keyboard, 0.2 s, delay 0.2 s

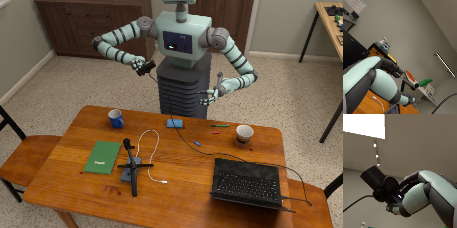R -179 714 1055, 35 11 -93, -35 -91 -24, 28, tips 14 16 104, 19 57 105, 3 57 105. L 109 818 964, -98 -10 -17, -17 2 98, 52, tips 13 -7 105, 17 -71 105, 3 -71 105. Base. Camera 1151, -3 69 72, 100 4 0

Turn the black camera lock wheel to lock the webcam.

R> a1 r1 s11 k4 e4 j5 x14 thumb -1 0 0
